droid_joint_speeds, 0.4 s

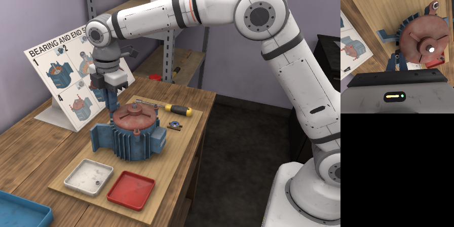R joints -9 35 75 0 70 113, 670 99 153, -1 0 -100, -97 23 1, 9. Torso joints 395. Camera 227 622 602, 35 -74 -57, -89 -46 5

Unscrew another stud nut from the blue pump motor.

[0.01, 0.00, 0.00, 0.01, 0.00, -2.19, 1.00, 0.000]
